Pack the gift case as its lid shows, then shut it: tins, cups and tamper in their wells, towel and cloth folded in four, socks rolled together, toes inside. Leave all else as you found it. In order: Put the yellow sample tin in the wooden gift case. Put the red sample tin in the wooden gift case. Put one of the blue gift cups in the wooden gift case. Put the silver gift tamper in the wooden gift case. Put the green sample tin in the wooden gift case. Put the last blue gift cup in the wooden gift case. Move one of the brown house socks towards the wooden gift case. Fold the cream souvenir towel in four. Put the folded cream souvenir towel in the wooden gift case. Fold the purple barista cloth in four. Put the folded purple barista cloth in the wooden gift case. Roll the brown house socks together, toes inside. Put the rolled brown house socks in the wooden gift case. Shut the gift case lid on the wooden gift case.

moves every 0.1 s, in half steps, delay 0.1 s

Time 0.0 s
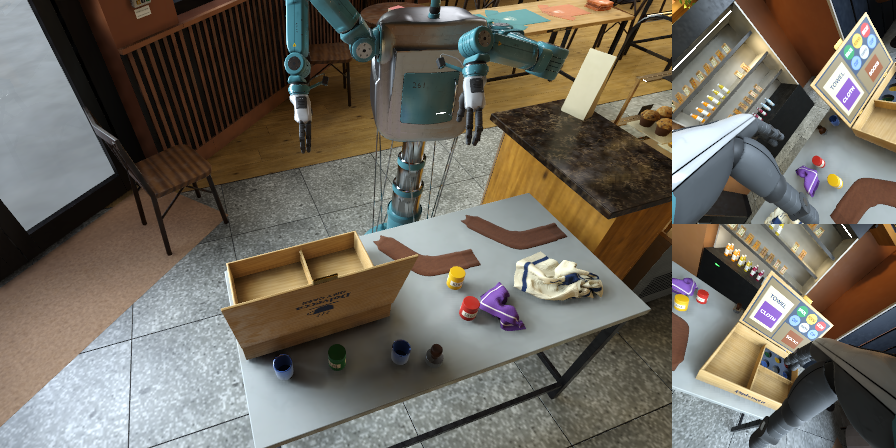C544 R475680531500600500505500400096t515488623i521606624m504606625e476578602 L589651497500600500495500600096t515512623i521394624m504394625e654625546

hold
R500502500 L500502500
R500508500e500508500 L500508500e497518497
R500518500e502516499 L500518500e496534495
R500526500e504524498 L500526500e495544493
R499532498e502532499 L499534498e495548493
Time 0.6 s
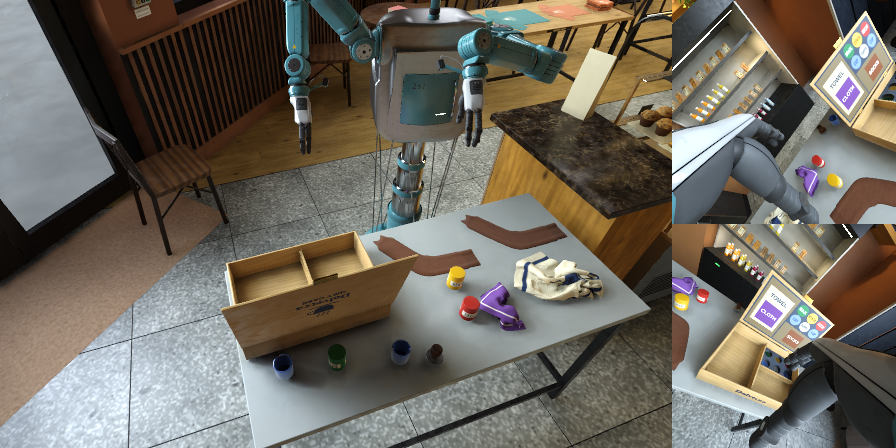C544 R475682532500600500505500400096t515488623i521606624m504606625e476580602 L589653497500600500495500600096t515512623i521394624m504394625e654629545

R500540500e499540498 L499542498e495554493
R500548500e492548501 L500548500e497560493
R500554500e484554502 L500554500e497564493
R500552500e489552500 L500552500e497562493
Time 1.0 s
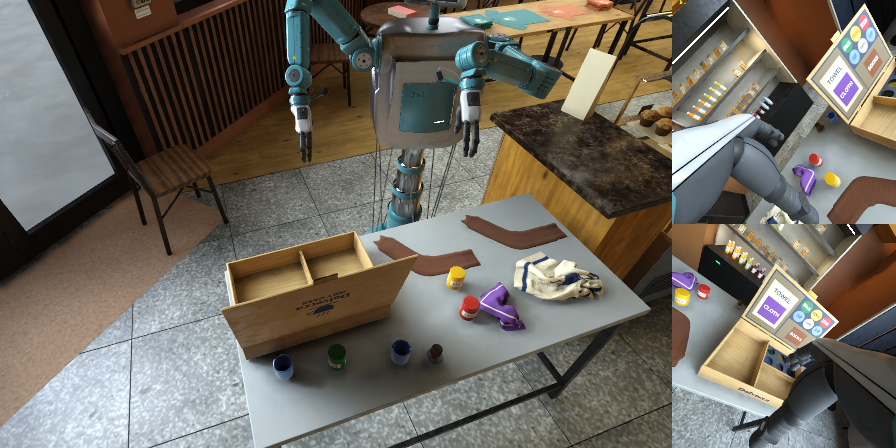C544 R475691531500600500505500400096t515488623i521606624m504606625e475589602 L589662497500600500495500600096t515512623i521394624m504394625e653640544

R500544500e501542497 L500544500e497554493
R502542499e501542497 L500544500e497552493
R502544499e499544498 L500544500e497554493
R500546500e501544497 L499544498e496554491
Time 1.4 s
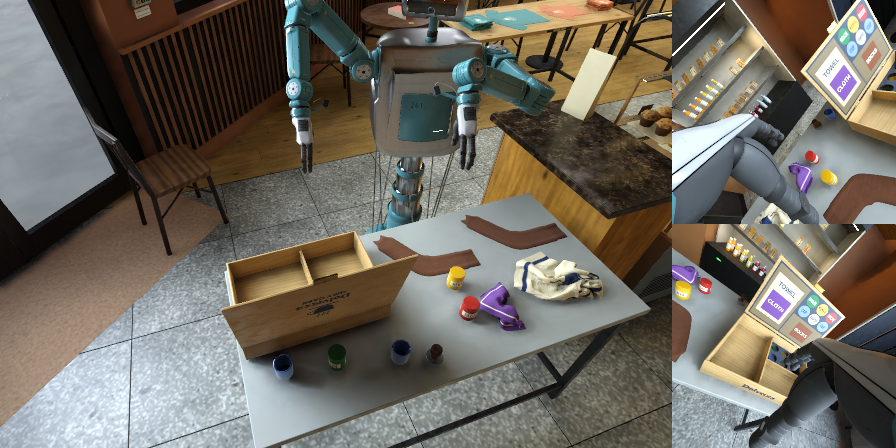C544 R475700531500600500505500400096t515488623i521606624m504606625e474599602 L589672497500600500495500600096t515512623i521394624m504394625e653653542

R497544499e505540496 L499544498e496554491
R500544500e501542497 L500544500e496554491
R500546500e497546499 L500544500e498554490
R500544500e506540493 L500544500502500499500e498552490
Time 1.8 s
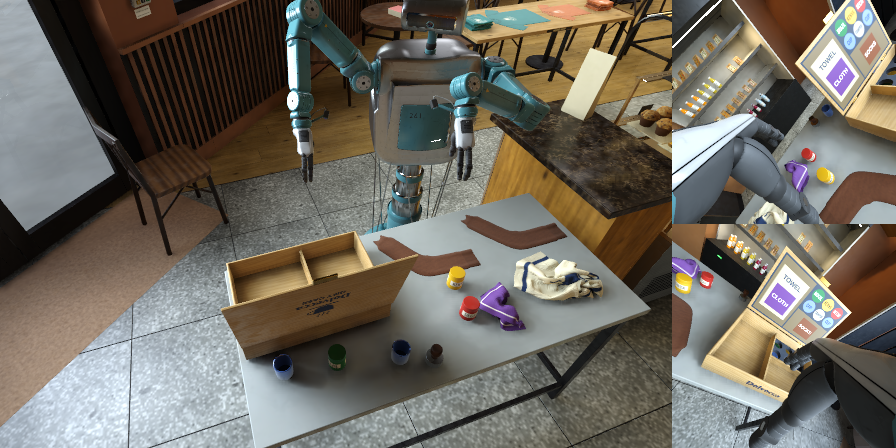C544 R475711531500600500505500400096t515488623i521606624m504606625e474609602 L589683496500600500495500600096t515512623i521394624m504394625e652665540

R500544500e503540497 L500544500e498552490
R502542499e506536493 L502542499e498552490
R502540499502500499500e511532489 L500540500e498550490
R500542500e493546505 L500542500e498550490
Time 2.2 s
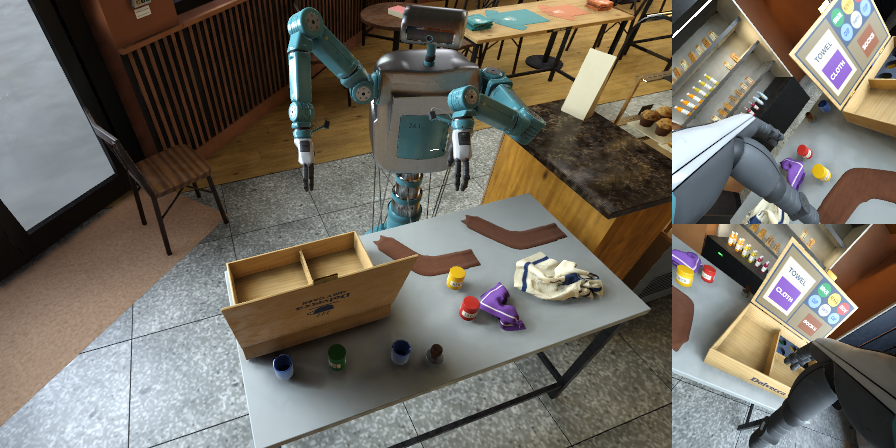C544 R475719531500600500505500400096t515488623i521606624m504606625e475618601 L589691496500600501495499600096t515512623i521394624m504394625e652676538

R500542500e489550511 L500542500e498550490
R500538500e500542504 L498540501e497548488
R500540500e502540499 L499540498e497548488
R500540500e504538498 L502538499e497548488
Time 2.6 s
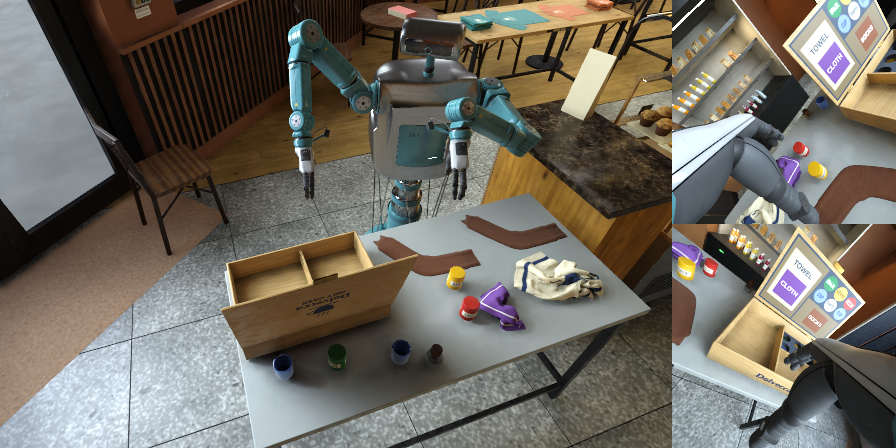C544 R475729531500600501505501400096t515488623i521606624m504606625e474627601 L589701496500600501495499600096t515512623i521394624m504394625e651687536

R500540500e504538498 L500538500e499546487
R500538500e504538500 L498540501e502540488
R500540500e500542500 L500542500e505538487
R500540500e504540498 L502540499e507534486
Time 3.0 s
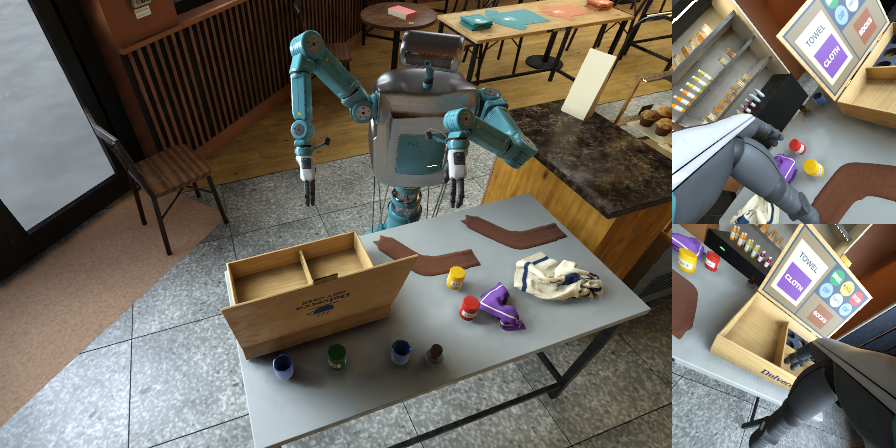C544 R475738531500600501505501400096t515488623i521606624m504606625e475635601 L589709496500600501495499600096t515512623i521394624m504394625e651697533

R500542500e504540498 L500540500e507532486
R500542500e503542501 L500540500e507532486
R500540500e503542501 L500540500e507532486
R500538500e505540502 L501538502e507530486
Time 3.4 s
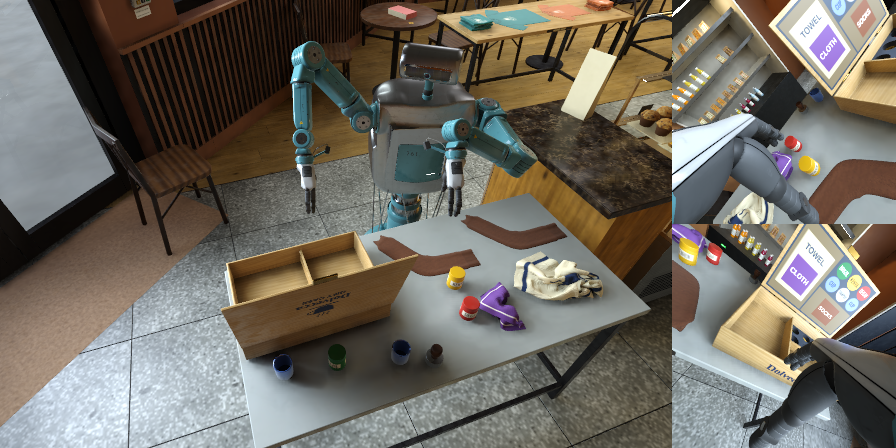C544 R475747531500600501505501400096t515488623i521606624m504606625e475644601 L589718496500600501495499600096t515512623i521394624m504394625e652704530

R501534502e510536503 L501534502e507528484
R501528502e515532505 L500526500e503524486
R500518500498500501500e509524507 L498518501e503514490
R498510501e502512506 L499508503498500501500
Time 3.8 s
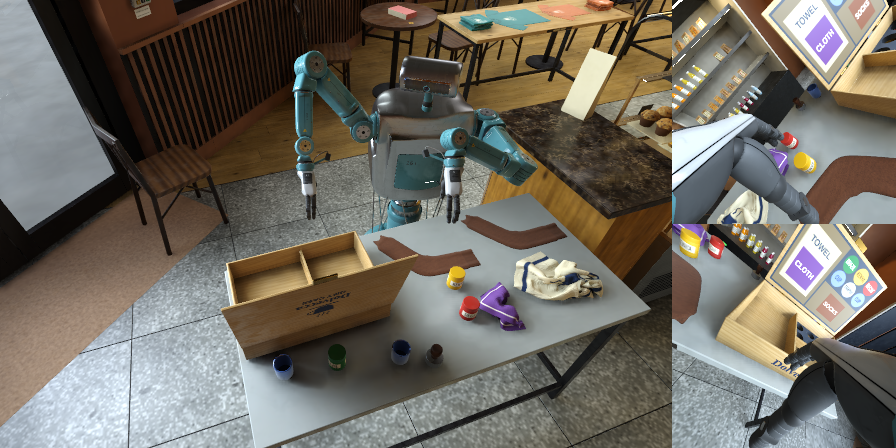C544 R475754531500600501505501400096t515488623i521606624m504606625e477652602 L590725496500600501495499600096t515512623i521394624m504394625e653710527

R499502503e497504503
hold
hold
hold
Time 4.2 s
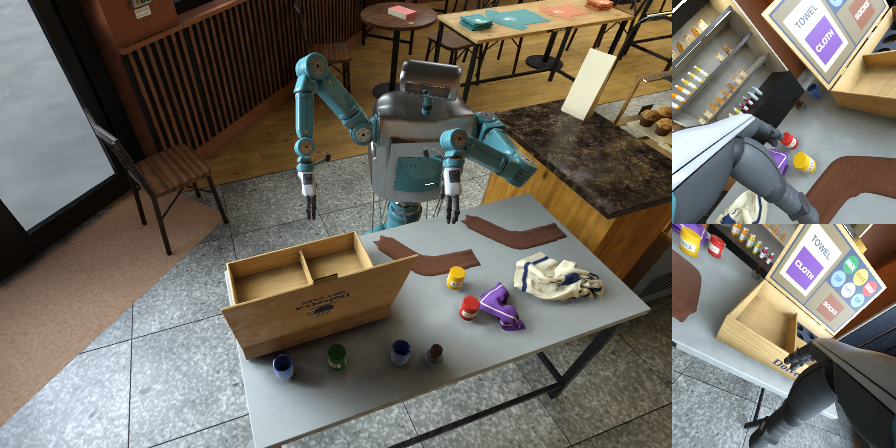C544 R475755532500600500505500400096t515488623i521606624m504606625e477654603 L589726497500600500495500600096t515512623i521394624m504394625e654710526

hold
L503508492500502500500t500496501i500505501m500505500
L508520484500506500500t500490501i500510501m500511500e520500502
L515536468500510500500t500490501i500507501m500512500e537496506
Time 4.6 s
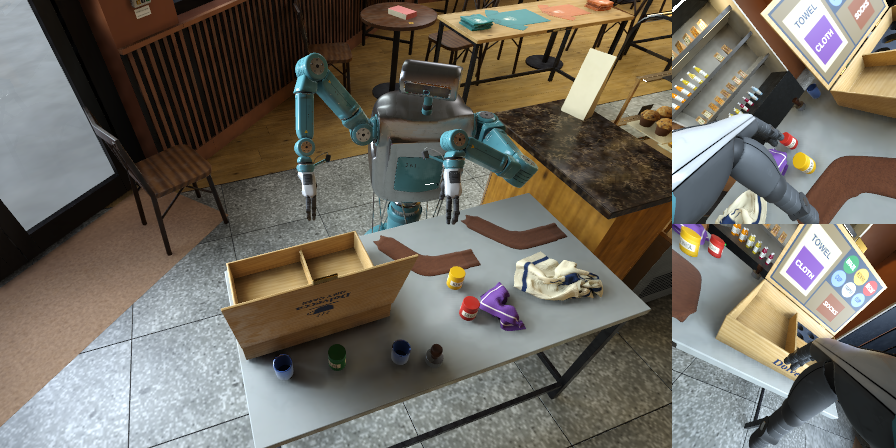C544 R475755531500600500505500400096t515488623i521606624m504606625e477654603 L590727496500600500496500600096t515511623i521396625m504395625e654711526

L522548454500514500500t500494500i500505500m500505500e548496511
L525558446500516500500t500499500i500501500e546514511
L527562444500518500500t500489501i500508501m500503500e539530510
L526564442500518500500t500498500i500501500m500502500e532542509
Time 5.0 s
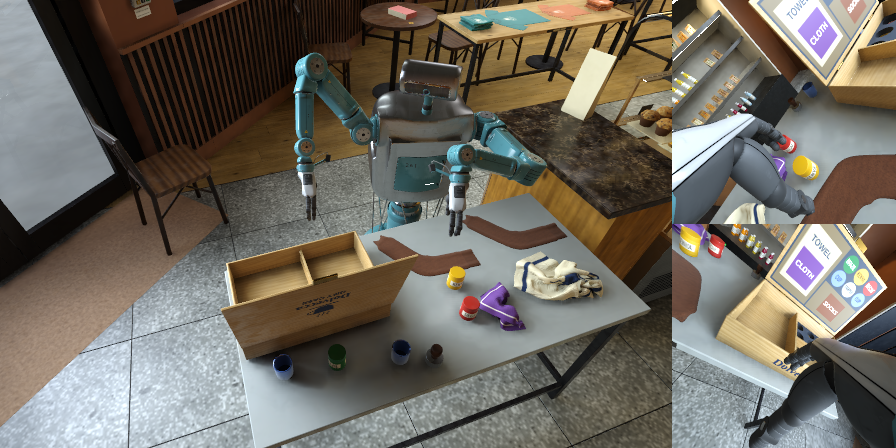C544 R475755531500600500505500400096t515488623i521606624m504606625e477654603 L594736487500600500505500600082t515502624i521405626m504405625e663711528

L528562441501518502500t500493500i500504500m500503500e523548508
L528562441500518500500t500504499i500498499m499500500
L527562444498518501500m500499500
L523562450498516501500i500498500m500499500
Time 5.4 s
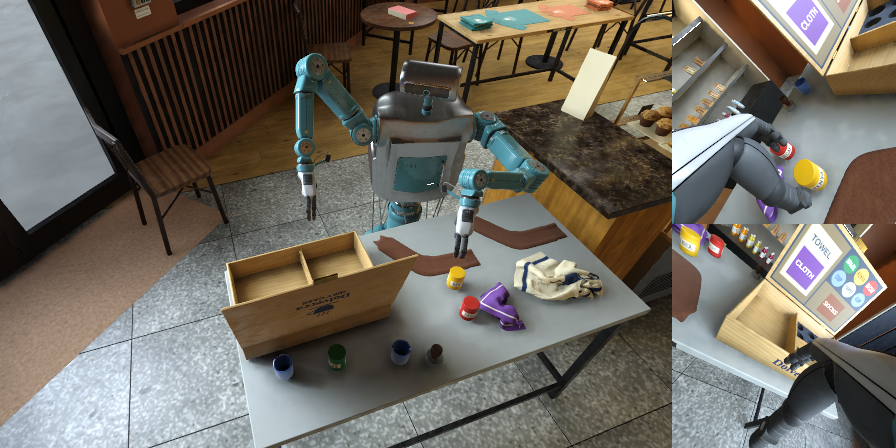C544 R475755531500600500505500400096t515488623i521606624m504606625e477654603 L599750475500600501519499598073t515496625i521408626m504407625e668720530

L519562457500512500500
L514558471500508500500
L508552482
L504538490
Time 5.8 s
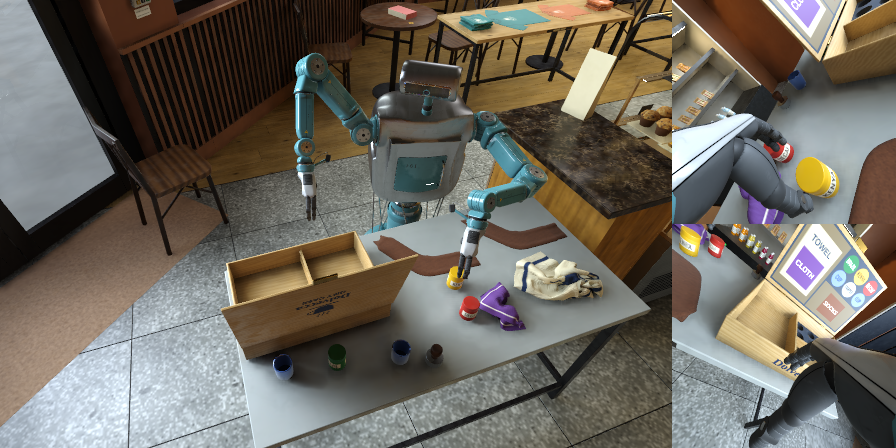C544 R475755531500600500505500400096t515488623i521606624m504606625e477654603 L604763466500600501528499596079t515500624i521406626m504406625e669727531

L500524496
L499510498
hold
hold
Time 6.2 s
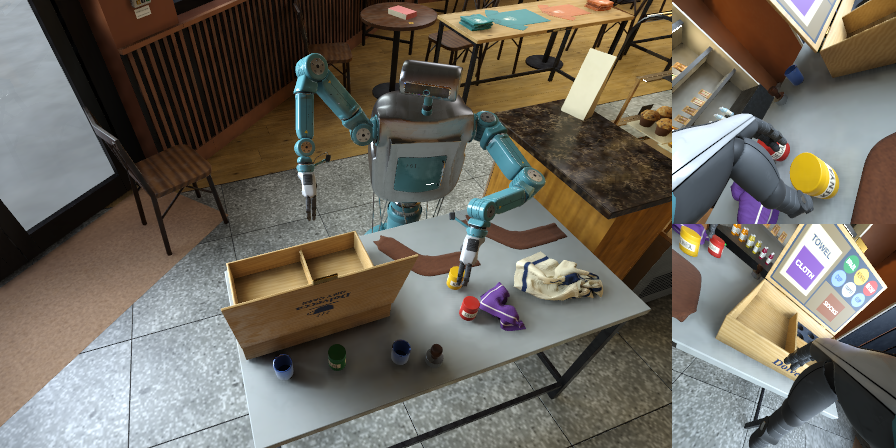C544 R475755531500600500505500400096t515488623i521606624m504606625e477654603 L604769464500600500528500596079t515500624i521406626m504406625e669730532

L498504505t500496500i500502500m500503500
L493508509i500504500m500504500
L490512513
L488516513t500494501i500501500m500501500
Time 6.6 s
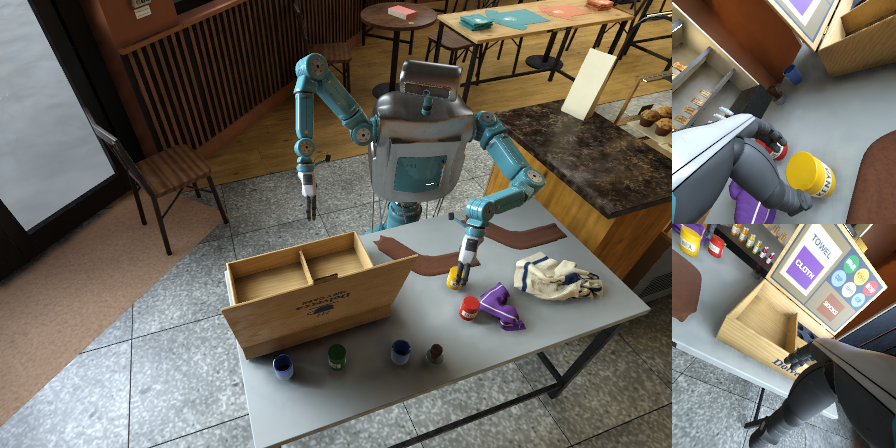C544 R475755531500600500505500400096t515488623i521606624m504606625e477654603 L603770465500600500528500596073t515497624i521409626m504409625e669730532

L493522509t500499500i500501500m500501500
L497524503
L500520500
L500514500
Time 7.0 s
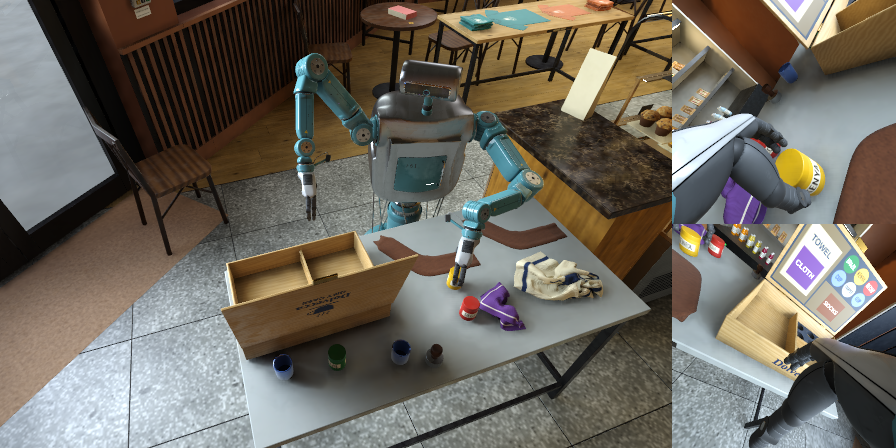C544 R475755531500600500505500400096t515488623i521606624m504606625e477654603 L602774467500600500528500596070t515495624i521410626m504410625e669733532

L500508500
hold
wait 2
Lt500493500i500504500m500506500
Lt500488500i500510500m500511500
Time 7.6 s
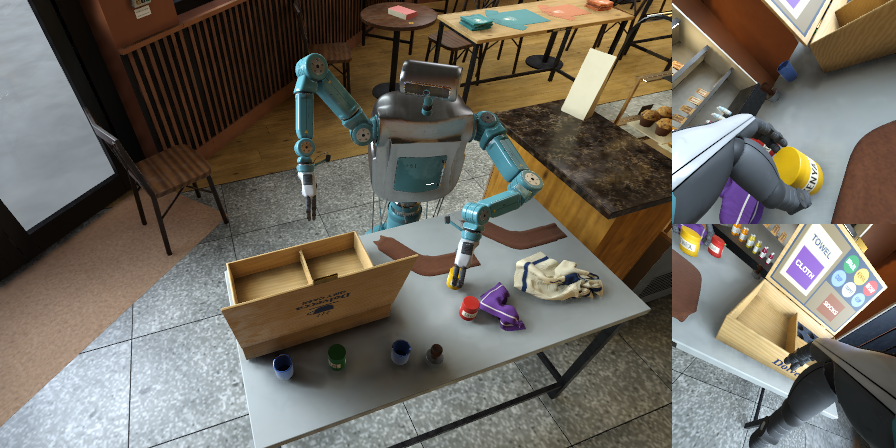C544 R475755531500600500505500400096t515488623i521606624m504606625e477654603 L602776467500600500528500596070t515495624i521410626m504410625e668734533

Lt500487500i500511500m500512500
Lt500496500i500511500m500506500
Lt500503500i500505500m500505500
Lt500498500i500501500m500501500
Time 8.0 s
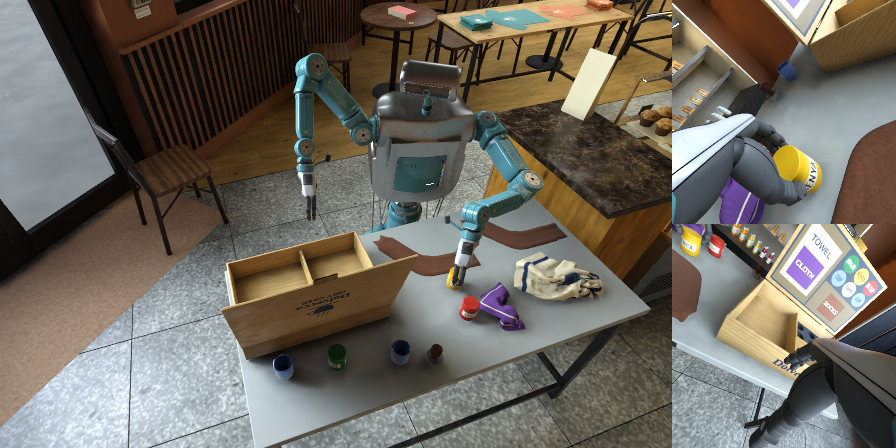C544 R475755531500600500505500400096t515488623i521606624m504606625e477654603 L602776467500600500528500596049t515485624i521420626m504421625e668734533

Lt501487499i500504499m500503499
Lt501479497i500508498m500504498
Lt501480497i500511498m500506498
Lt501480496i499513498m500509498
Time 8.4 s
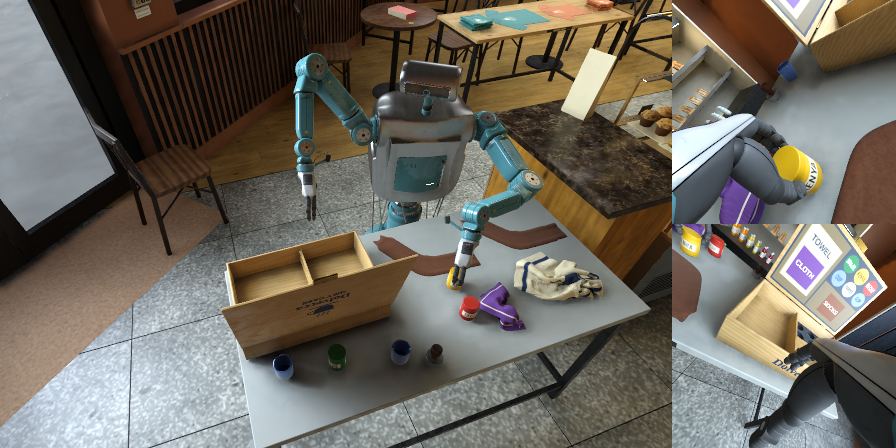C544 R475755531500600500505500400096t515488623i521606624m504606625e477654603 L602776467500600500528500596047t516485624i521422626m504422625e668734533

hold
Li499513498
hold
L500496500
L500488500
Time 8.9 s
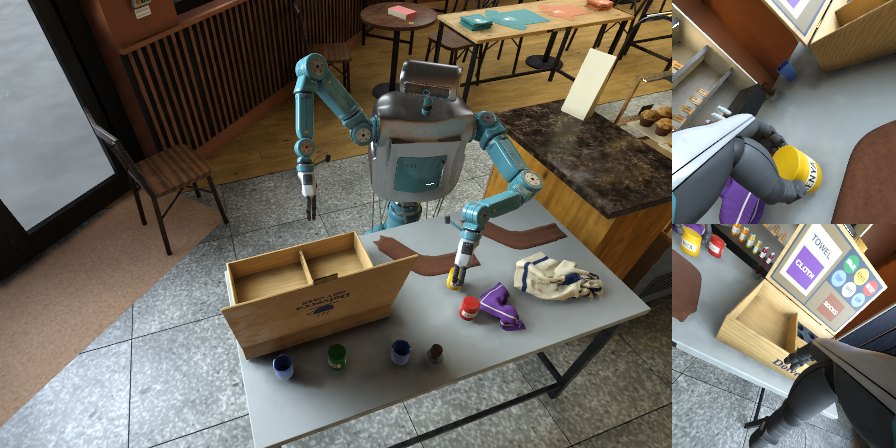C544 R475755531500600500505500400096t515488623i521606624m504606625e477654603 L602776467500600500528500596046t516483624i521422625m503423625e668734533

L501472502e503480497
L500456504e505472496
L499446513500502500500e507472497
L496442528500506500500e514474498
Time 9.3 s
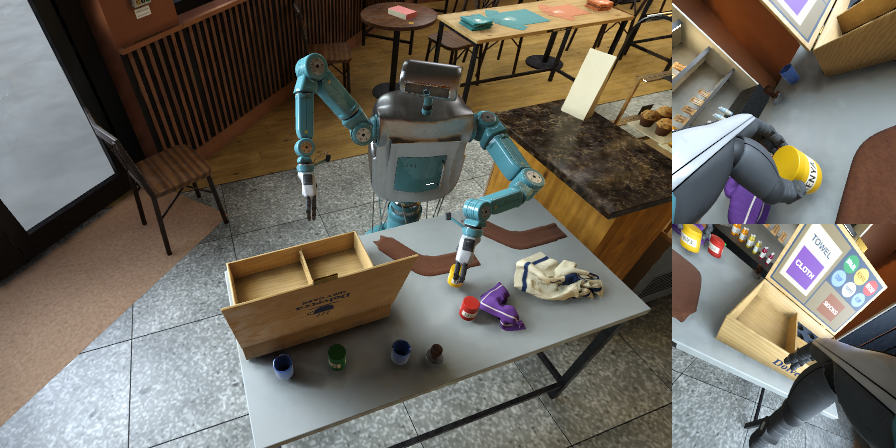C544 R475755531500600500505500400096t515488623i521606624m504606625e477654603 L602770467500600500528500596046t516483624i521423625m503423625e669730532

L495440545500508500500
L493438561500512500500
L491440567500512500500
L492444566502512499500
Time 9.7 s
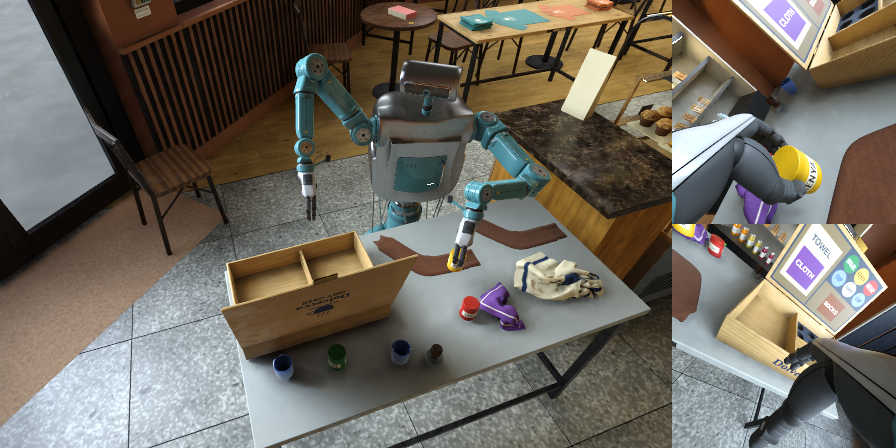C544 R475755531500600500505500400096t515488623i521606624m504606625e477654603 L601758476500600500534500594046t516483624i521423625m503423625e673725532

L494454554502510499500
L496468536500508500500
L498482520
hold
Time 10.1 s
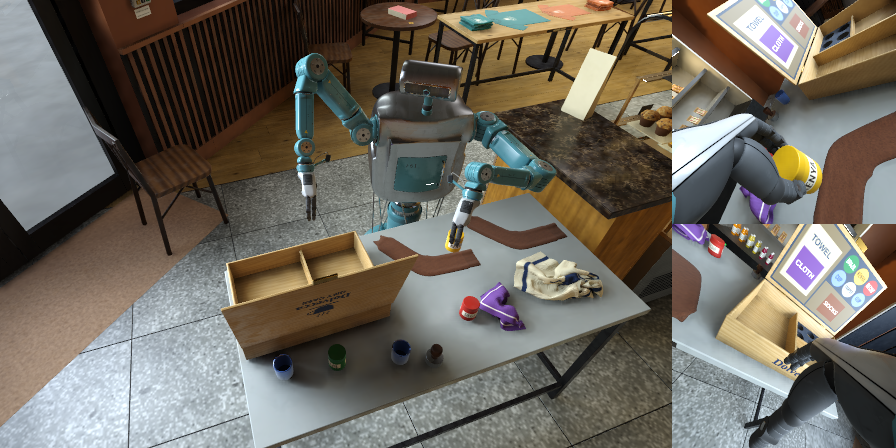C544 R475755531500600500505500400096t515488623i521606624m504606625e477654603 L600748488500600499541500591046t516484624i521423625m503423625e676721533

L500498500502500499500
hold
hold
B501499499
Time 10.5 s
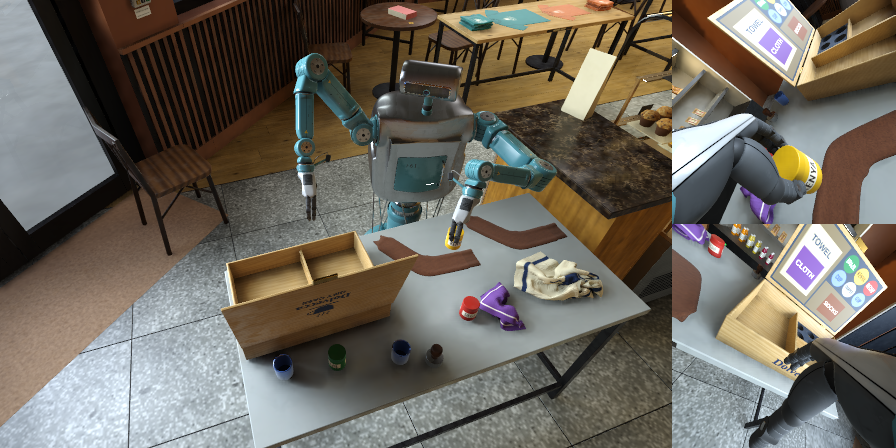C544 R475755531500600500505500400096t515488623i521606624m504606625e477654603 L600747489500600500541500591046t516484624i521423625m503423625e676721533

B505494497
L498500501 B511487494
B517481490
Lt500480496m501508499 B522475486
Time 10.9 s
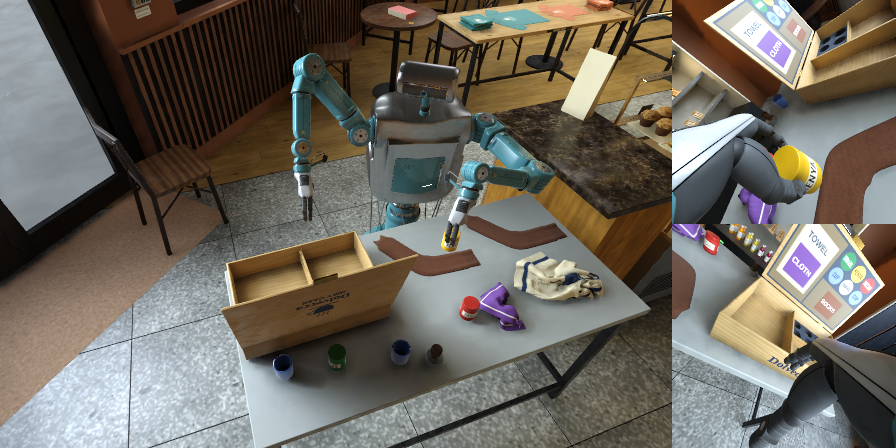C544 R472755530500600500504500400096t515488623i521606624m504606625e474654602 L596747486500600500542500591046t516484624i521423625m503423625e672721530

B527469484
B531464481
B535460479
B538456477
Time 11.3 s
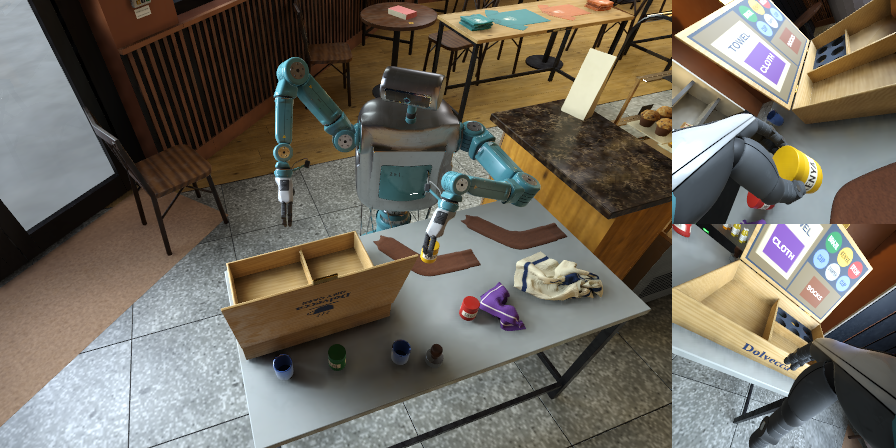C544 R452755523500600500498500400096t515488623i521606624m504606625e461654595 L573747472500600500547500588046t515483624i521423625m504423626e655721513

B540452475
B542450474
B544449473
B544448473
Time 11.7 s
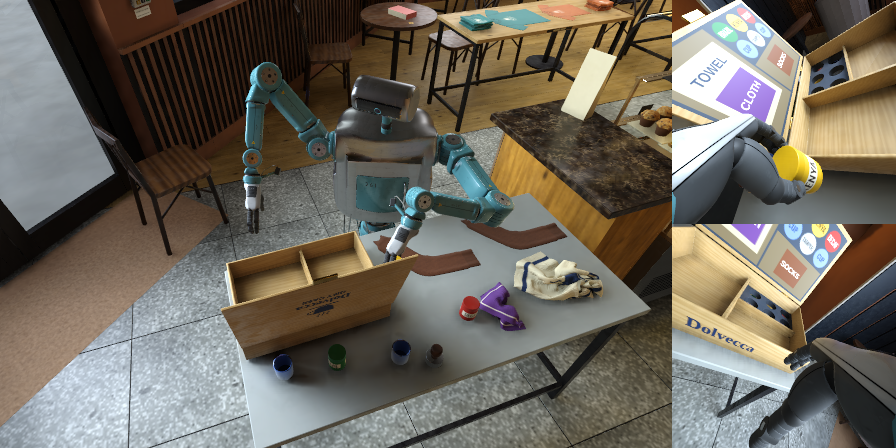C544 R423755514500600500491500400096t515488623i521606624m504606625e439654586 L540747454500600500554500584046t515483624i521423625m504423626e626721490

B544448473
B543449473
B541451474
B539454476
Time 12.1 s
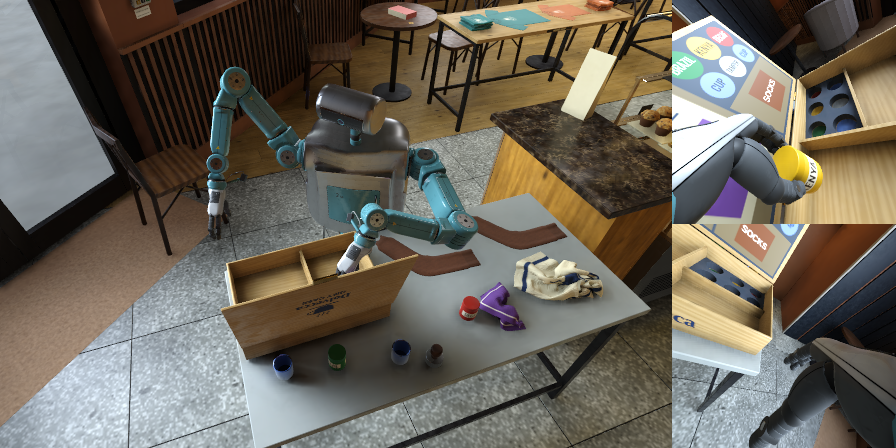C544 R392755507500600500482500402096t515488623i521606624m504606625e413654578 L503747438501600500561499579046t515483624i521423625m504423626e592721466

B537458478
B533462480
B529466482
B524471485
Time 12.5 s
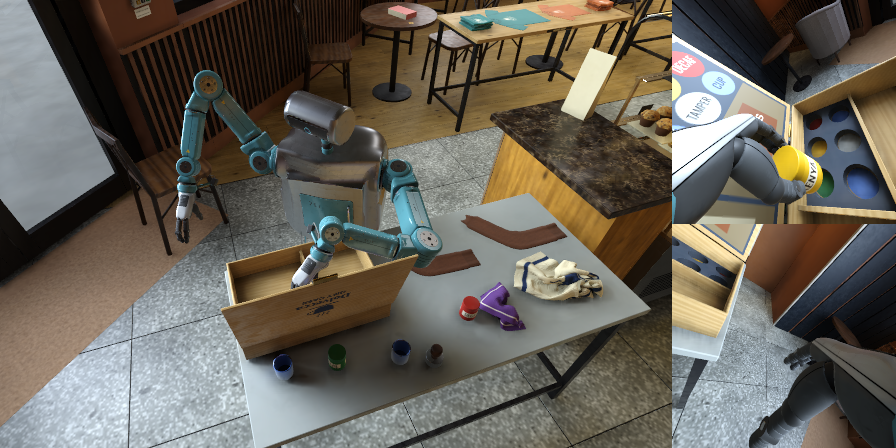C544 R369755504500600500476500403096t515488623i521606624m504606625e392654572 L476747428501600500566499575046t515483624i521423625m504423626e562721449

B520477488
B515484491
B509490494
hold
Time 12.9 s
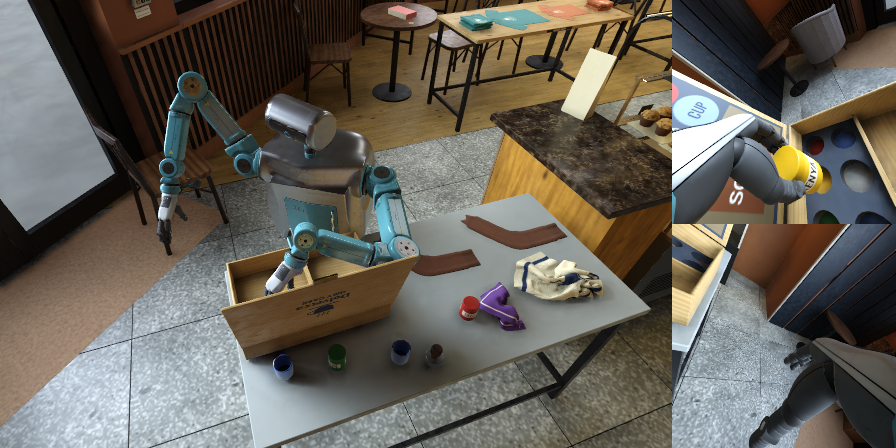C544 R354755503500600500472500404096t515488623i521606624m504606625e380654570 L457747422501600500569499573046t515483624i521423625m504423626e545721440

hold
hold
hold
hold
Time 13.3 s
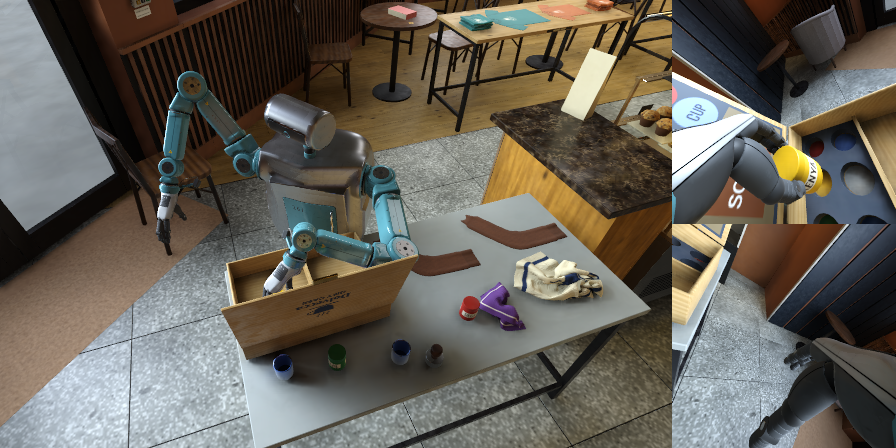C544 R354755503500600500472500404096t515488623i521606624m504606625e379654570 L457747422500600500569500573046t515483624i521423625m504423626e544721439

hold
hold
Lt502480496m501509498e504486498
Le513458499
Le517438499
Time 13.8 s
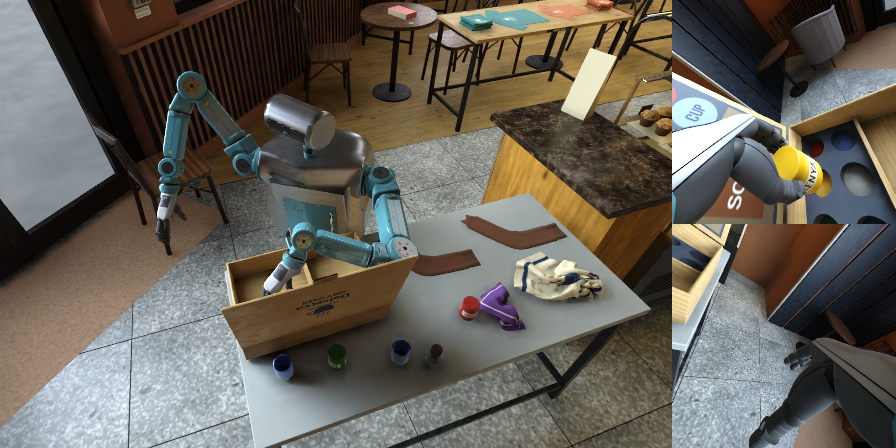C544 R353755503500600500472500404096t515488623i521606624m504606625e379654570 L457747422501600500569499573046t515483624i521423625m504423626e544720439

Le516432502
Le513432505
Le510432509
Le505432511
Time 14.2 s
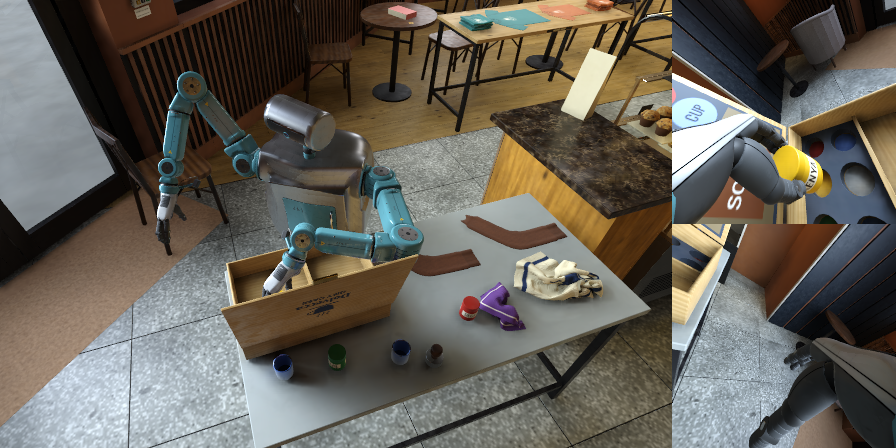C544 R353755503500600500472500404096t515488623i521606624m504606625e379654570 L457747422501600500569500573046t515484624i521423625m504423626e547706439

Le497430514
Le495438515
Le498458512
hold
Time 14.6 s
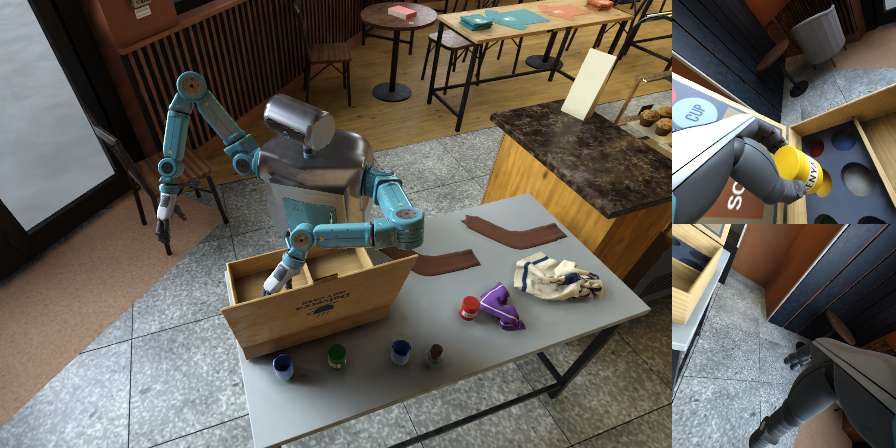C544 R353755503500600500472500404096t515488623i521606624m504606625e379654570 L457747422501600500569500573046t515484624i521423625m504423626e547692442

hold
hold
L499504498
L500512496
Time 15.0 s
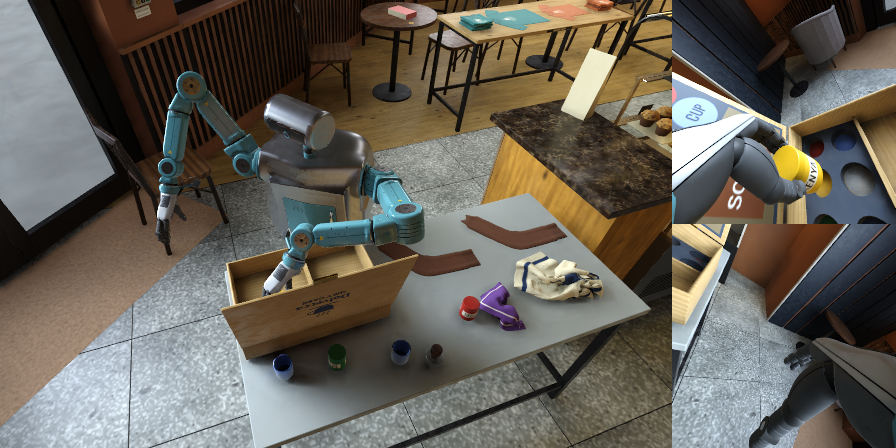C544 R353755503500600500472500404096t515488623i521606624m504606625e379654570 L457747422500600500569500573046t515484624i521423625m504423626e547690443

L501524491
L499534487
L500540485
L500542485
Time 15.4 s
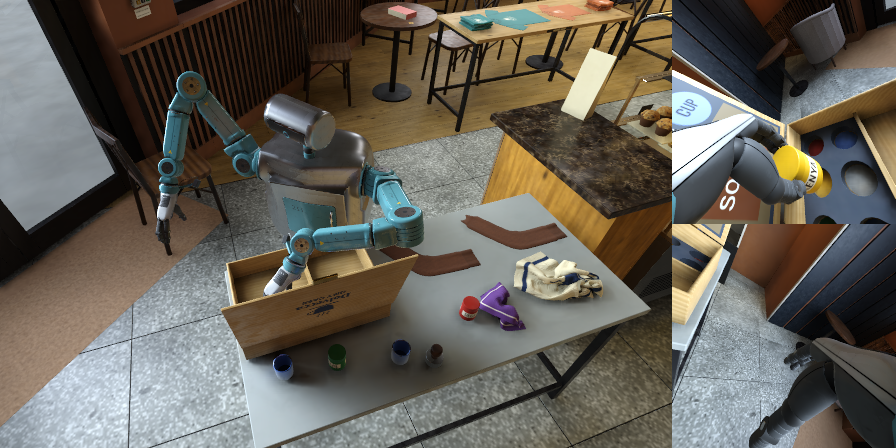C544 R353755503500600500472500404096t515488623i521606624m504606625e379654570 L457751421500600500569500573046t515484624i521423625m504423626e546693442

L501540487498498501500
L500536489
L500532494e497512497
L499526498e495508498
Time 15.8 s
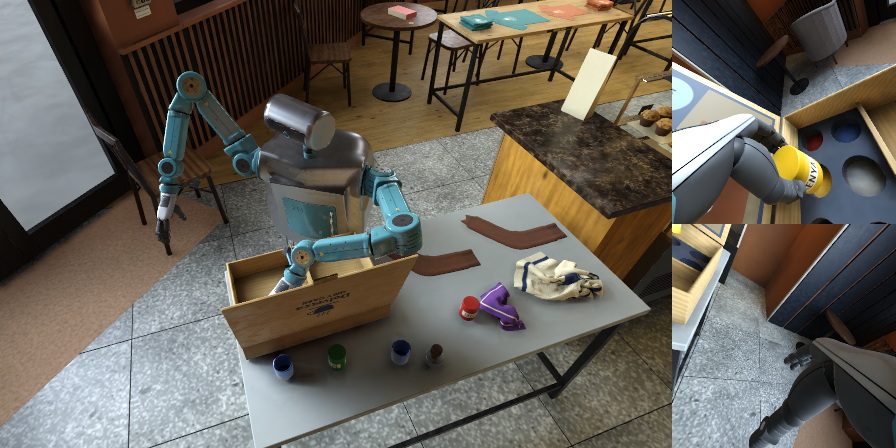C544 R353755503500600500472500404096t515488623i521606624m504606625e379654570 L457760418500600499568500573046t515484624i521423625m504423626e546698441

L500518500e499508498
L500512500e499508498
Le500500500
hold
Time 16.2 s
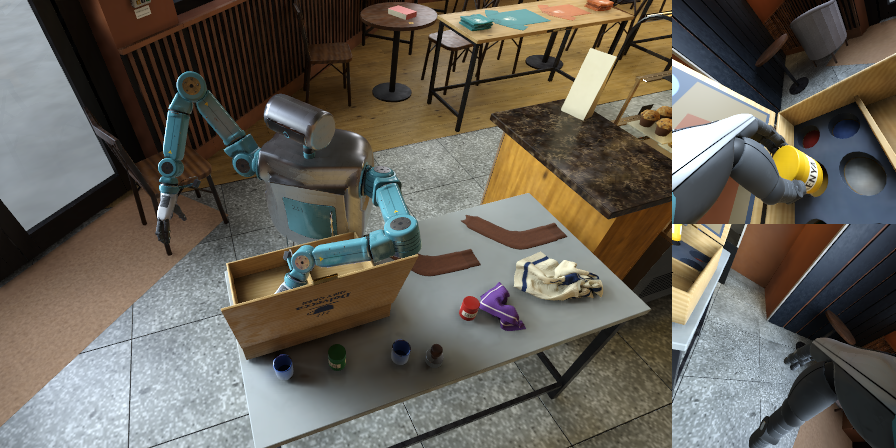C544 R353755503500600500472500404096t515488623i521606624m504606625e379654570 L457765417500600500568500573046t515484624i521423625m504423626e545700440

hold
hold
L499502498504500498500
L498506496506500498500
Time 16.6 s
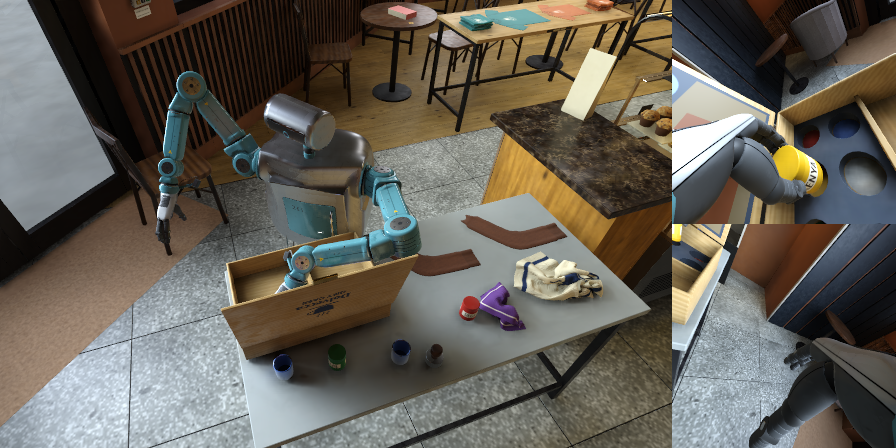C544 R353755503500600500472500404096t515488623i521606624m504606625e379654570 L457765417500600499568500573046t515484624i521423625m504423626e545699440

L498514496505500496500
L498520496503500497500
L499522498
L502526499
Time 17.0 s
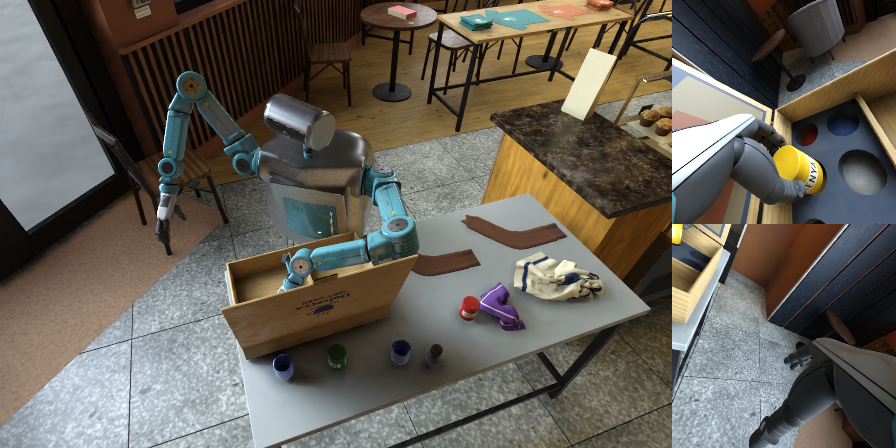C544 R353755503500600500472500404096t515488623i521606624m504606625e379654570 L456767417502600503568497573046t516484624i521423625m505423626e543701440

L503526497
L505524496
L505520496
L504516494
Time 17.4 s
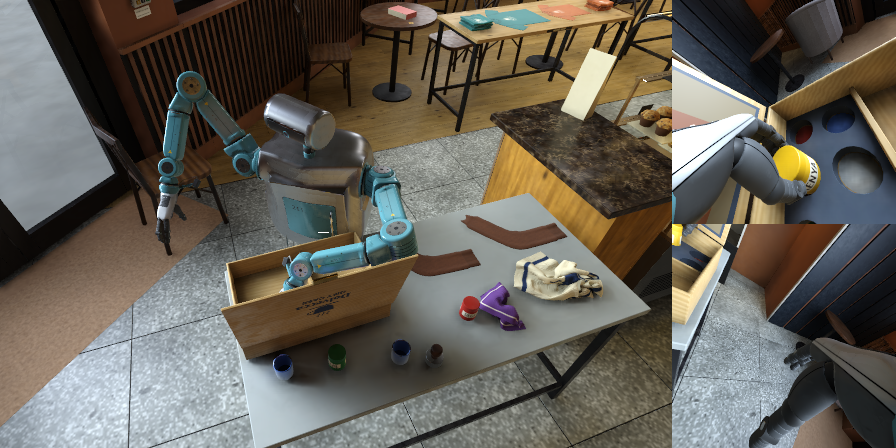C544 R353755503500600500472500404096t515488623i521606624m504606625e378654570 L456771417502600502569497572046t516484624i521423625m505423625e543703439

hold
hold
hold
L504504494504500498500t501490499i500506500m499504499
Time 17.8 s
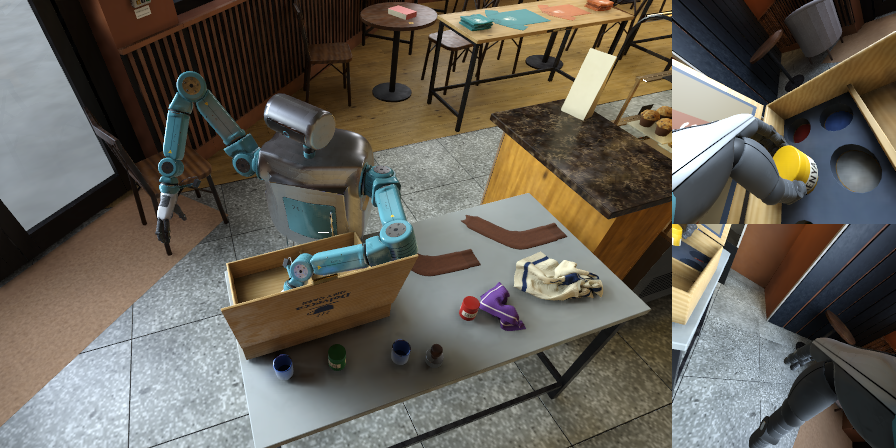C544 R353755504500600500472500404096t515488623i521606624m504606625e378654570 L456773418502600502569497572046t516484624i521423625m505423625e543704439

L503500497502504499500t500499500i500500501m500501500
L502498499502506499500t500501500i500499500m500499500
L498496501502508499500t500501500i500498500m500498500
Lt500501500i500498499m500497500
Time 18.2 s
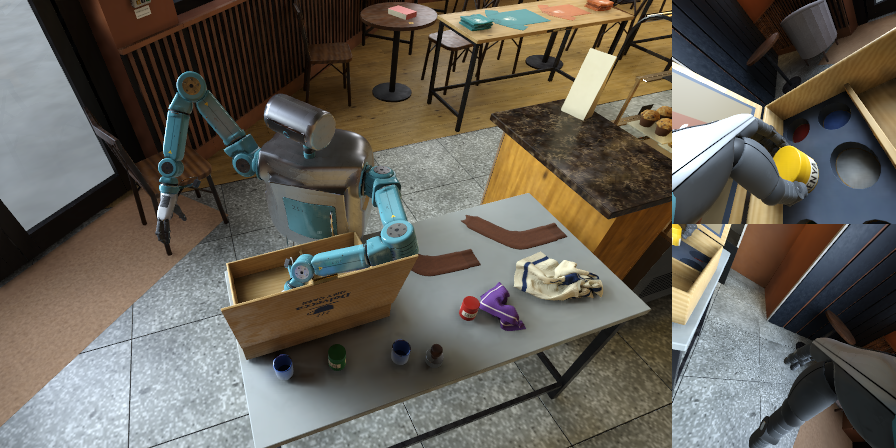C544 R353755503500600500472500404096t515488623i521606624m504606625e379654570 L456773417503600502572497569050t516486624i522422626m505422626e543704439

L498496501t500502500i500497500m500497500
Lt500504500i500496500m500495500
Lt499503500m499496500
hold
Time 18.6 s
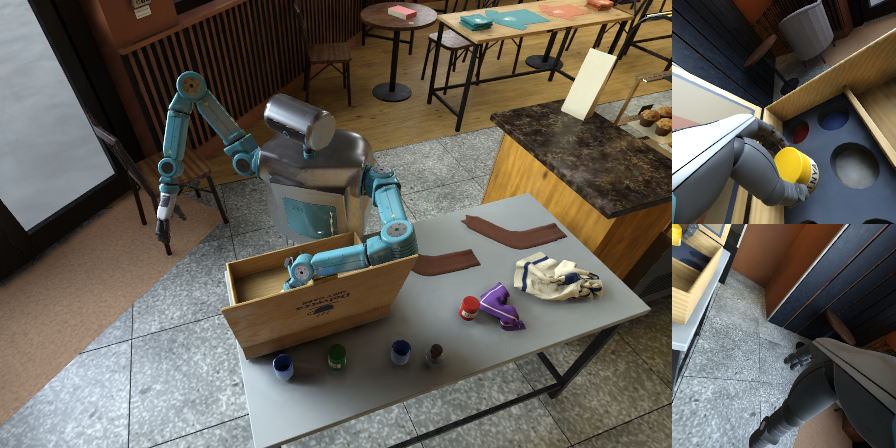C544 R353755503500600500472500404096t515488623i521606624m504606625e379654570 L456772418503600503573496568056t516489624i522418626m505418626e543704439

L501492502498500501500
L501484502
L501474502499500503500
L501468502499500503500e506478504
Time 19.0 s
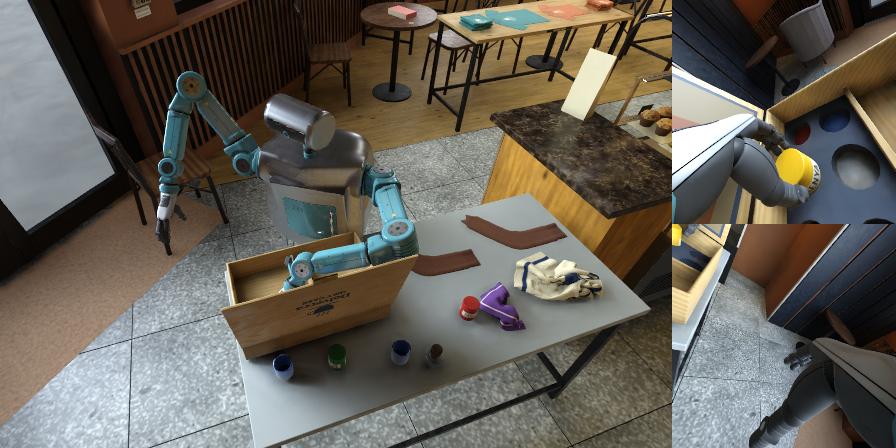C544 R353755503500600500472500404096t515488623i521606624m504606625e379654570 L456770418502600502573497568058t515490624i522417626m504416626e544703439

L501464502
L501464502498500501500
L501472502
L500480500499500503500
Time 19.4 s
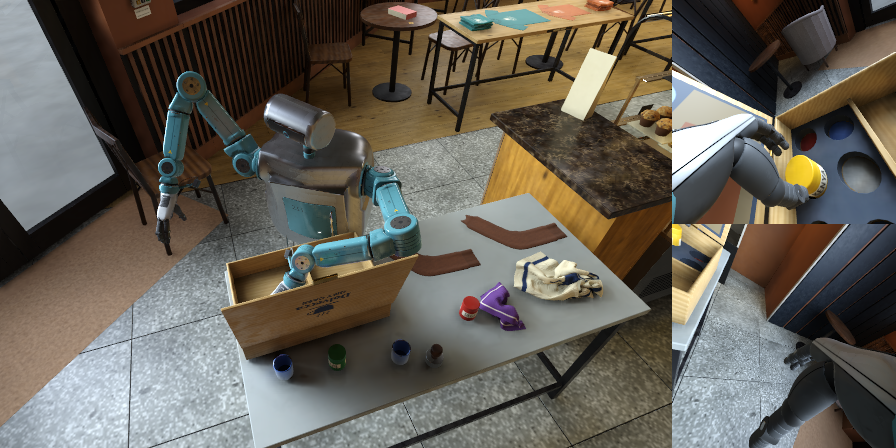C544 R353755503500600500472500404096t515488623i521606624m504606625e379654570 L456762418501600500573499568059t515490624i522417626m504416626e545699440

L500490500
L500496500
hold
hold
L507492506500502500500t500502500i499497500m500498500
